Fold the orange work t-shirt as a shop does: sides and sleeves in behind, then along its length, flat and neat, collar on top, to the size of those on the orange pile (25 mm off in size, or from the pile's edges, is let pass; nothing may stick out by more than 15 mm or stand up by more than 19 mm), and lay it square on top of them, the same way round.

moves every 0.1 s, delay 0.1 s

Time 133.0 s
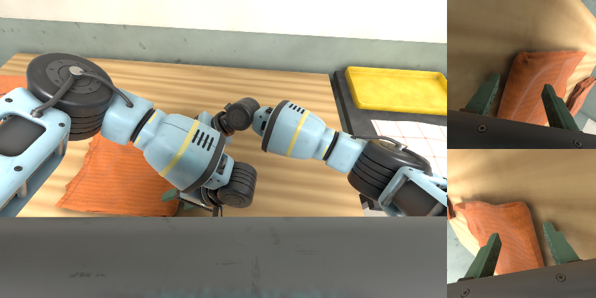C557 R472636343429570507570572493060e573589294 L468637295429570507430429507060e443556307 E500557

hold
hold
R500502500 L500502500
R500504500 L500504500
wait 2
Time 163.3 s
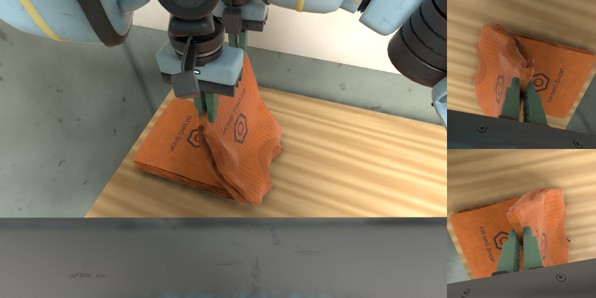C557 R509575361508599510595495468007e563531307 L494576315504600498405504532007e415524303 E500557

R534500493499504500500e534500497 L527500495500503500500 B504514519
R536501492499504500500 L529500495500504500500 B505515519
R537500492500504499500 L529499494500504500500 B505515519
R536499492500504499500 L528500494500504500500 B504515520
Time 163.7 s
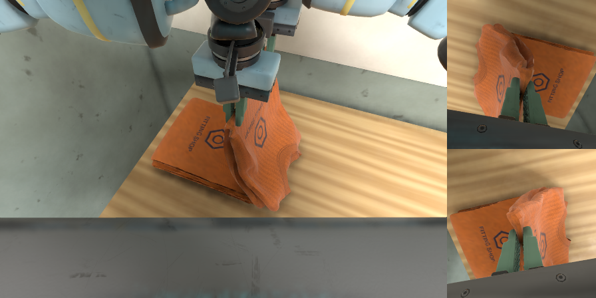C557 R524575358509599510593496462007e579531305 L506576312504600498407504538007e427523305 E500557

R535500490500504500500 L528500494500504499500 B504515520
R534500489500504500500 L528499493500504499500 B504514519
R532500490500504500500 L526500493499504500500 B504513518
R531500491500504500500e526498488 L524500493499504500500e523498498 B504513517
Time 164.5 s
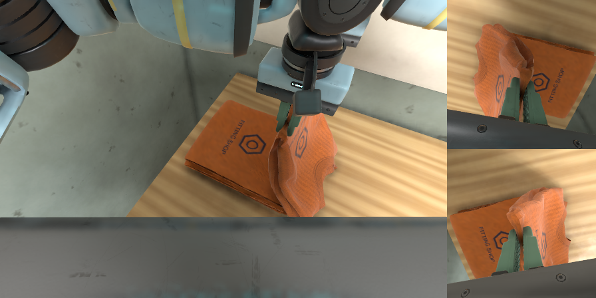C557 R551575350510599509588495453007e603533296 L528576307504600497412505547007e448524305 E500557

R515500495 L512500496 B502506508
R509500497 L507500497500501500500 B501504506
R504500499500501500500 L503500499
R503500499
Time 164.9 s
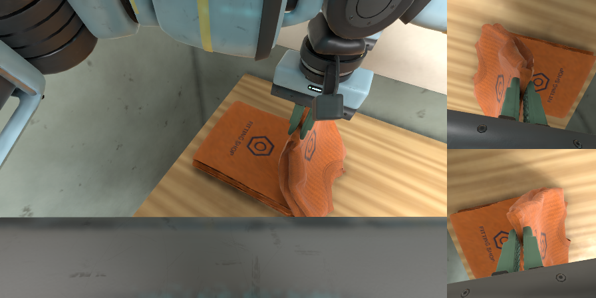C557 R556575348510599509587495451007e608533294 L532576305504600498413505549007e453524304 E500557

L501499499
hold
hold
hold
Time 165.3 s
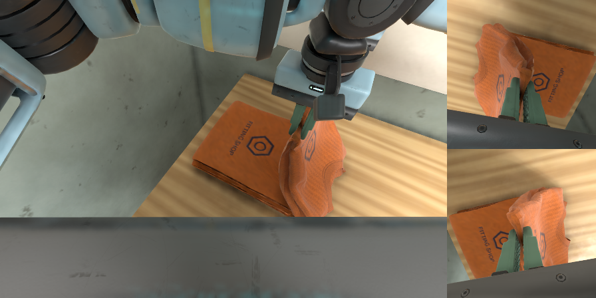C557 R556575348510599508587496451007e608534293 L532576305504600498413505549007e453524304 E500557

hold
hold
hold
hold
hold
hold
hold
hold
hold
R500500500
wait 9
R496501502 L496502502
R492503505501499499500 L492504504
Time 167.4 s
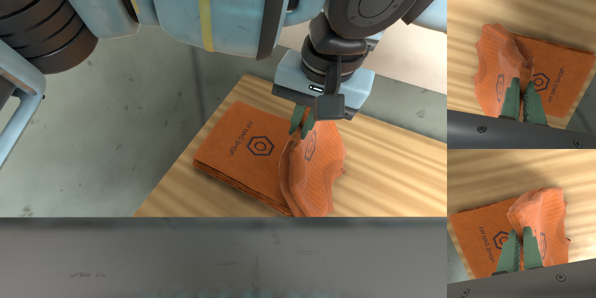C557 R556575348510599508587496451007e608534293 L532576305504600498413505549007e453524304 E500557

R488506507 L488507506499500499500
R485509509 L485508508499500498500
R482512511500500499500 L481511510499500497500
R479513512 L478513511498500497500
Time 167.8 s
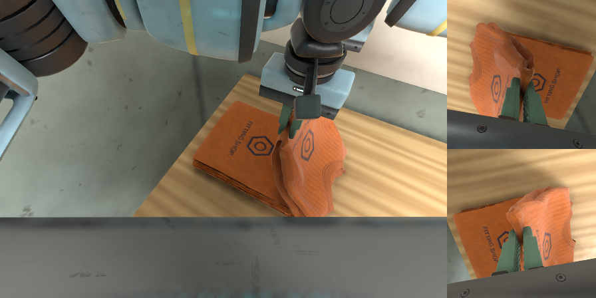C557 R551577351510599509587495451007e603535296 L528579308505600497413506549007e447526305 E500557

R477514512501500499500 L477515512498500497500
R477515513 L477515513498500497500
R478516513501500499500 L477516512498500497500
R478516512 L478517511498500497500
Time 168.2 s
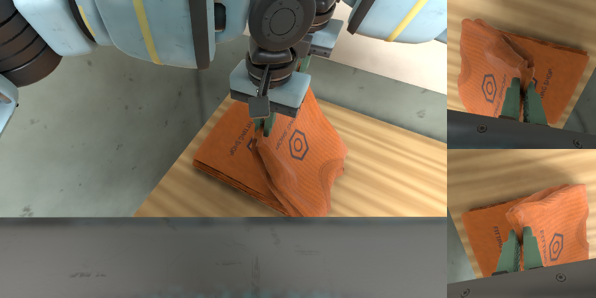C557 R542584356512599509587494451007e594537302 L518585314510599495413511549007e435532307 E500557

R478517512501500498500 L479517511498500497500e476510499
R479518512 L479517511498500497500
R479518512501499499500 L479517511498500497500
R480518512 L479518511497500497500
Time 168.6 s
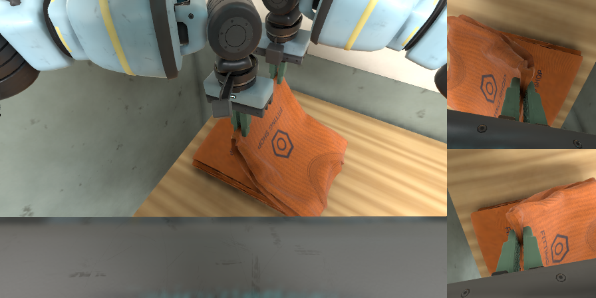C557 R532592362513599510587493451007e582541306 L508593319515599492414516548007e424537307 E500557

R481518511501500499500 L480518511497500496500
R481518511 L480519510498500496500
R482520511501500498500e473506503 L481520509498500496500
R483520510 L482520509498500497500
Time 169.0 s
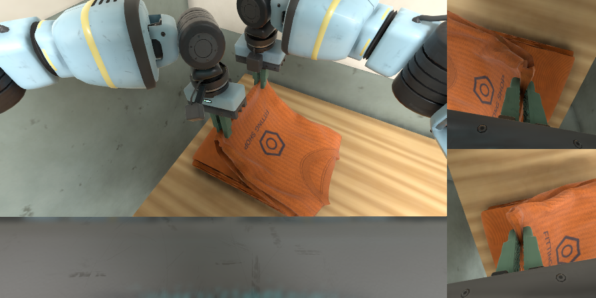C557 R523600367514598510587492451007e571545308 L500601324520597489415523548007e415544305 E500557

R485518509501500499500 L485520509498500497500
R487518508 L487518508498500497500
R489519507501500499500 L488518506498500497500e490509495
R489517507 L489517505499500497500
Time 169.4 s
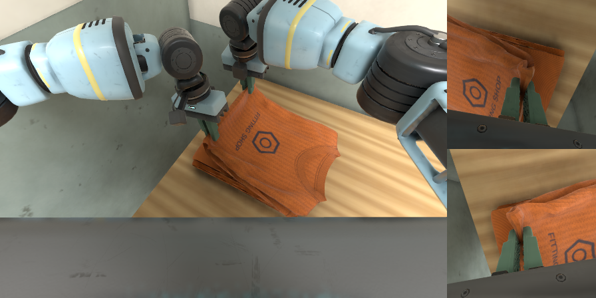C557 R516608370516598511587491451007e559549308 L493610328525596486416528547007e408551303 E500557

R491515506502499499500 L490516505499500498500
R492516504 L492516503498500499500
R494512504501500499500 L494513503499500498500
R495511504 L494511503499500498500
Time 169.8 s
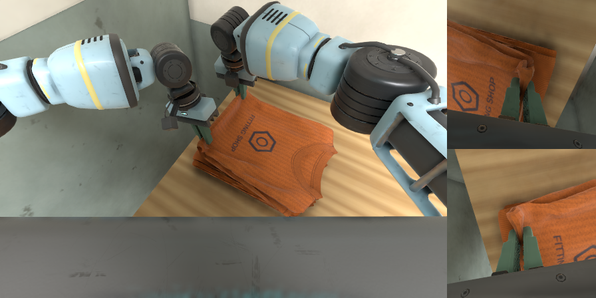C557 R512616373517598512587491452007e551553307 L488617330528595484417532546007e406555302 E500557

R495509503501500499500 L494509503
R496507502 L496507501
R498504502501500499500 L498504500
hold
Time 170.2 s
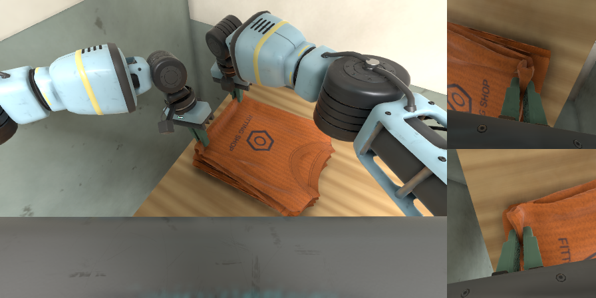C557 R510620374518598512587490451007e545556306 L486622331530594484418534546007e404558301 E500557

L500500500
hold
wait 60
R500503501 L499502500499500499500
R499505501 L499505500499500498500
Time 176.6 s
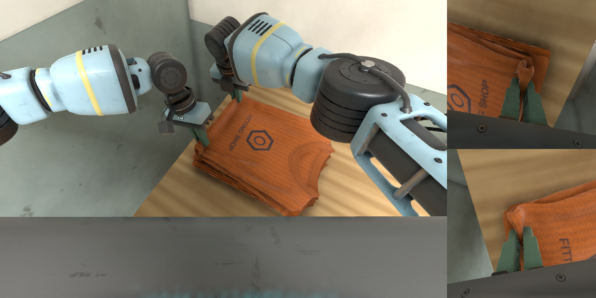C557 R509621374518597513587490451007e544556306 L486622332529594484418534546007e404558301 E500557

R499506501 L499506500
R499505501 L499505500499500499500
R499505501 L499505500499500499500
R499504501 L499505501499500499500
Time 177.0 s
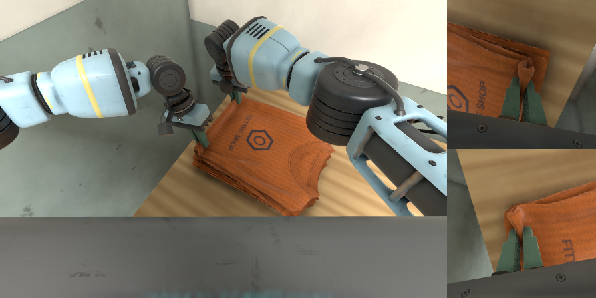C557 R509623374518597513587490451007e543557305 L486624332531593483418536545007e404559300 E500557

R500503501
hold
L500501499
hold
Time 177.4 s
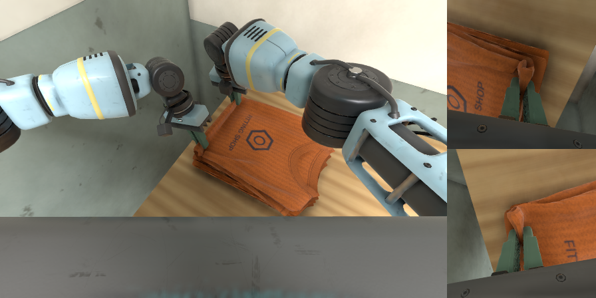C557 R509624375518597513587490451007e541558305 L486625332532593482419537545007e404560300 E500557

hold
R500501501500500500519 L500501500500500500519
R499500501500500501500 L498500501
R497499502501500502500 L497499502
R495497503502500503500 L496497503
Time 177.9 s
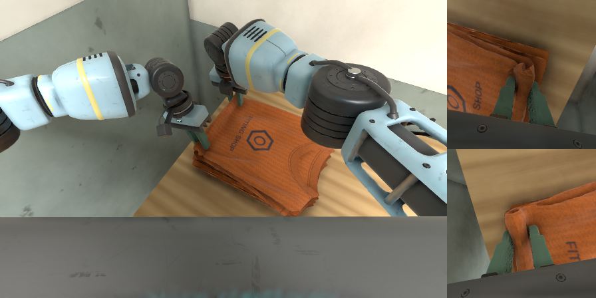C557 R509624375518598513587490451027e541558305 L485625332532593482419537545026e403560300 E500557

R495497503502500503500 L495496503
R495498503501500503500 L494496503
R495499503501500503500 L493496504500500501500
R494498503502500502500 L492496505501500502500
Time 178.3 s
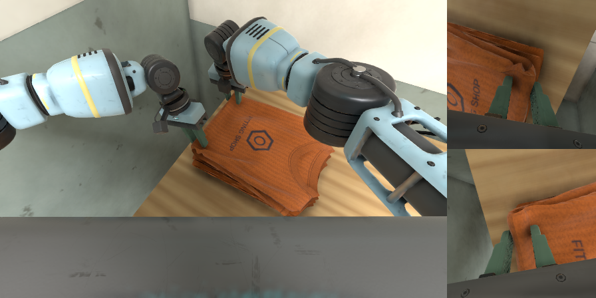C557 R507623376514598515587495451026e542557305 L483624333532593482419537545026e402560299 E500557

R493497504502500502500 L492494505501500503500
R492495504502500503500 L492493504502500503500
R492494504502500504500 L493491503502500504500
R494491503502500504500 L495488503503500505500e501486503
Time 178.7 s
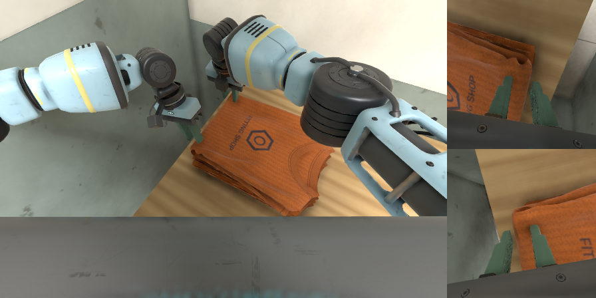C557 R504621378510598518587500451026e541557305 L479621335529594484417533546026e401557299 E500557

R495487502502500504500 L497486503504500506500
R497483501502500505500 L497484501504500508500
R497480500502500505509 L498481500504500508509
R499478499502500504500 L500480500504500508500
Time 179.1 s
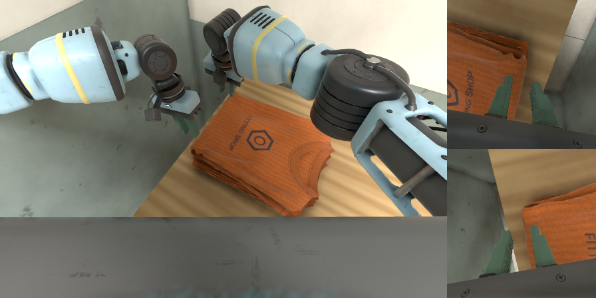C557 R501616379503598521587508451026e546554306 L477615336520597489415522547026e402551301 E500557

R500478498501500503510e516486504 L501480498504500508518
R502478497500499503500 L502480497504500507500
R504478496499499503510 L503480496504500506510
R505478496498500503500 L504480496503500506500e509482503
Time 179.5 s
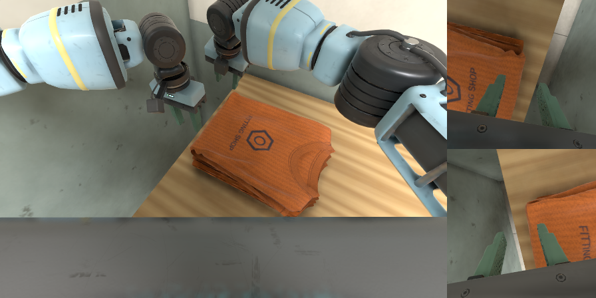C557 R501606378498597523587513452045e554549308 L478606335508600495413509548045e404544302 E500557

R504481496498500502505 L504483495502500505505e508484502
R503486497 L504487496502500503500
R503490498499500501500 L503491497501500502500
R502495498
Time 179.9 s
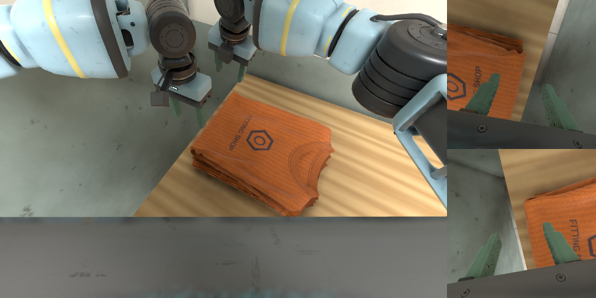C557 R503597376495598521586515452060e558545308 L479599334501600500413501548060e407538303 E500557

L500499500
hold
hold
R504501498500500500520 L504500496500500500520
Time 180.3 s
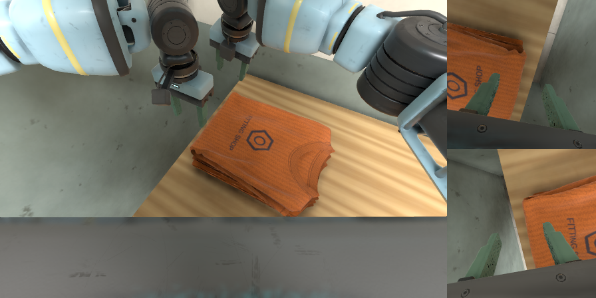C557 R504596376494598520586515452060e559545308 L480597333500600500412500548060e408537303 E500557

R510502496499500500500 L508501492
R515502495499500499500 L512502489
R518502493498500499500 L514502486
R523503491498500499500 L517502482
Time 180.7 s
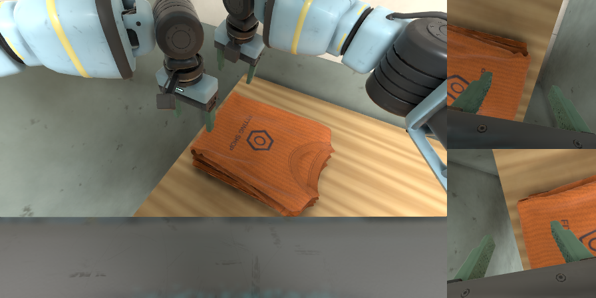C557 R507597374495598520586514452080e564545308 L483598330500600500413500548080e410537304 E500557

R526503489498500499500 L520503479
R529503488497499499500 L523504477
R530503487497499499500 L523503477e518497504
R530504487497500499500 L523503476
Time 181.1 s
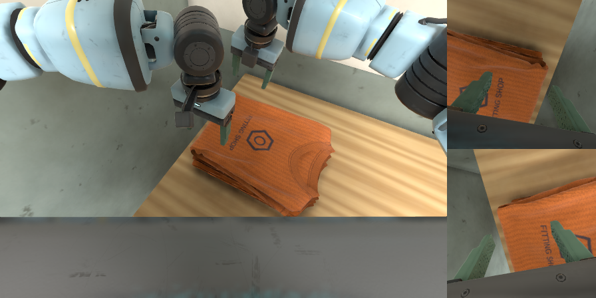C557 R518598370496599516587511452080e576546307 L491599321500600500412500548080e415538305 E500557

R529503488497500499500e527498493 L523503476
R529504488497500499500 L523504476500501500500
R530503488498500498500 L524503477
R530503488498500498500 L524503477500500500500
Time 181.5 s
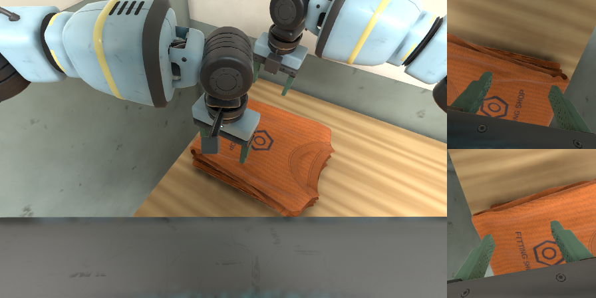C557 R532599364498599513587508451080e588546304 L502600310500600500413500549080e424537307 E500557

R530503487497500499500 L523503476
R529504487497500499500 L523503476
R529504488497500499500 L523503477
R529503488497500499500 L522503478e526499499
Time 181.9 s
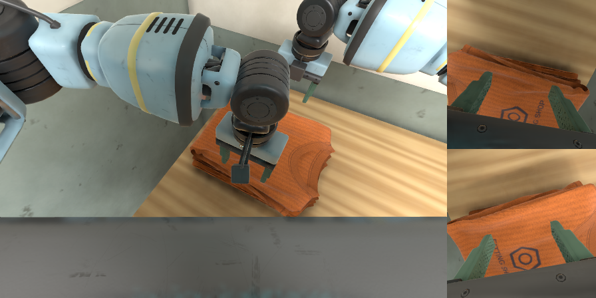C557 R545601359500600509587505451080e599547299 L512602300500600500413500549080e435538308 E500557

R528502489498500499500 L521503479
R524502490498500499500e516497490 L519503481
R519502492498500499500 L516503484
R515502494 L511502488
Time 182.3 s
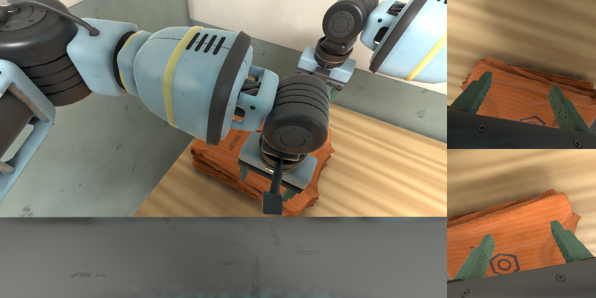C557 R557602354501600506587502451080e608547294 L521603290500600500413500549080e446539307 E500557

R511502495499500499500 L508501491
R506500498 L505500496
hold
hold
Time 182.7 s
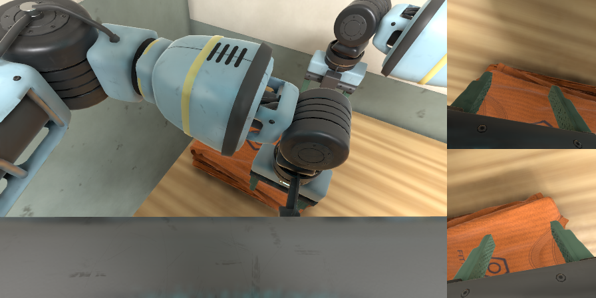C557 R562602352502600505587500451080e612547292 L525604286500600500413500549080e451539307 E500557

hold
R502503505499500500488
R504506510499500501500
R505511515498500501500
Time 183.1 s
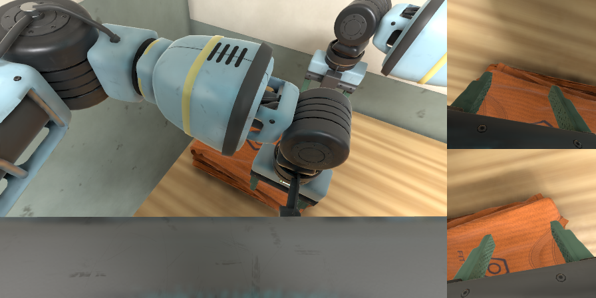C557 R562603353503600504587500451074e611547292 L525604286500600500413500549080e451539307 E500557

R507514518498500501500
R508517518
R507519516499500501500
R505521512 L500500499
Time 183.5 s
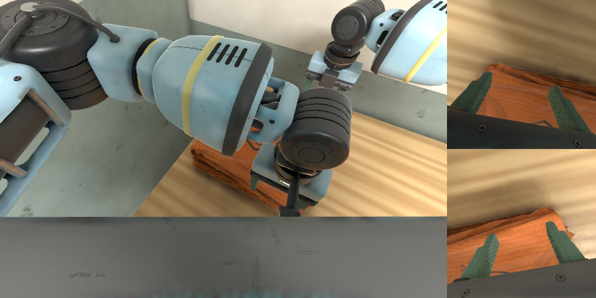C557 R565609360501600501587500451068e607550295 L525604286500600500413500549080e451539307 E500557

R503523508
R502525505500500500500
R501527502
R501527501e495509501
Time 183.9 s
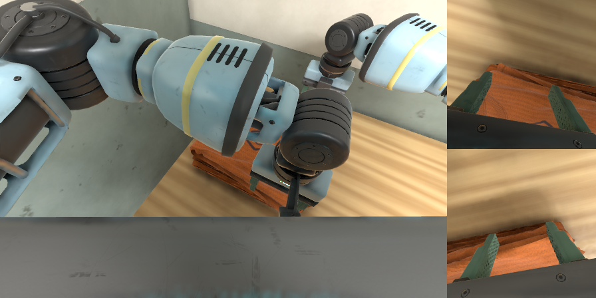C557 R567619364500600500587500451068e603555296 L525604286500600500413500549080e451539307 E500557

R501527501e495509501
R500522501
R500517499
R499508498
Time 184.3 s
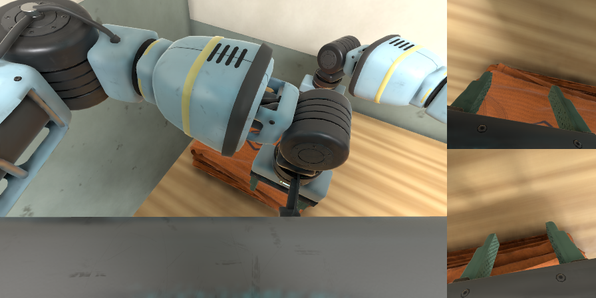C557 R567631364500600500587500451068e601560297 L525604286500600500413500549080e451539307 E500557

R498505495 L500500500
R497502494
R497499495
R498497495
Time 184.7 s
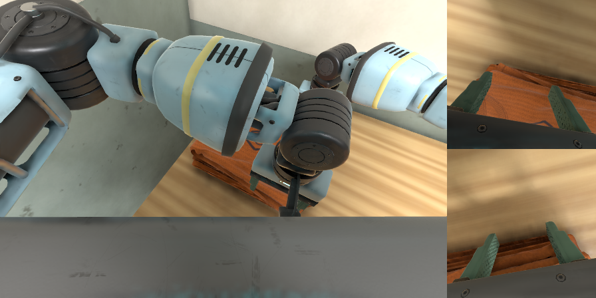C557 R566633363500600500587500451068e601561296 L525604286500600500413500549080e451539307 E500557

R497496496
R497496496
R498495496
R498495496
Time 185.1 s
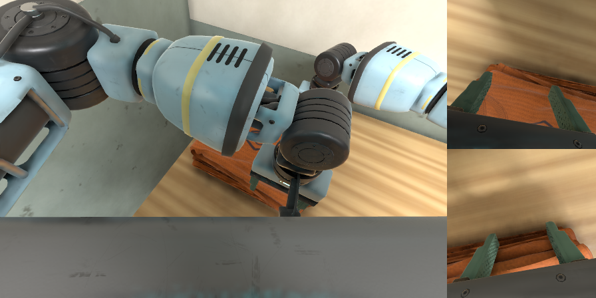C557 R565632361500600500587500451068e603560295 L525604286500600500413500549080e451539307 E500557

R498495496
R498495497
R498495497
hold
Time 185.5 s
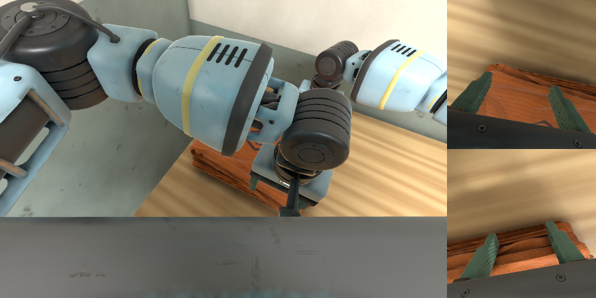C557 R564629359500600500587500451068e604559295 L525604286500600500413500549080e451539307 E500557

R500499500
R501499503
R503498505
R504496507
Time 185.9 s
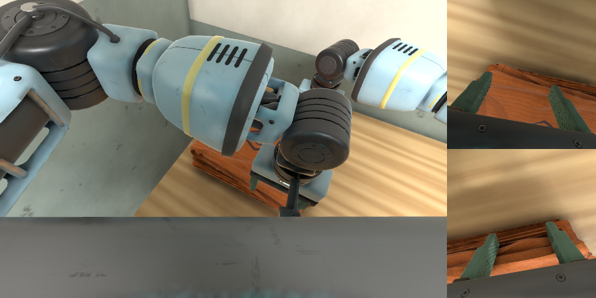C557 R564629359500600500587500451068e604559295 L525604286500600500413500549080e451539307 E500557

R504493508
R503485507
R503477505
R501469500
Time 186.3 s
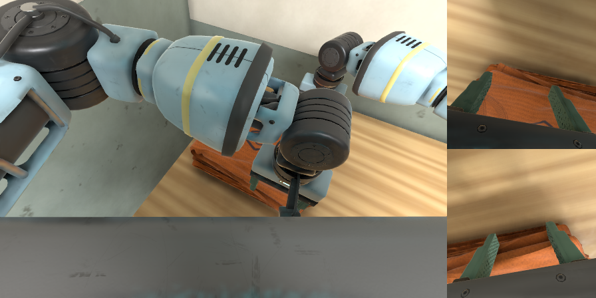C557 R566625362500600500587500451068e603558296 L525604286500600500413500549080e451539306 E500557

R497464494e507480499
R494463490
R493466487
R493474487
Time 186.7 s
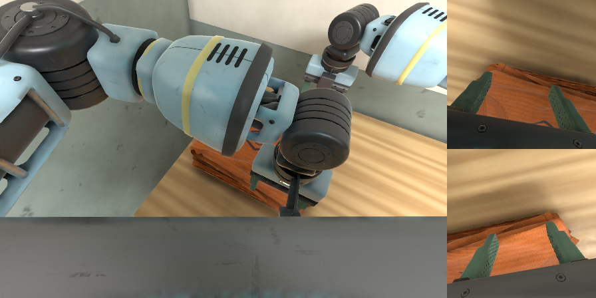C557 R565610360500600501587500451068e606550295 L525604286500600500413500549080e451539307 E500557

R494482490
R497491494
hold
hold
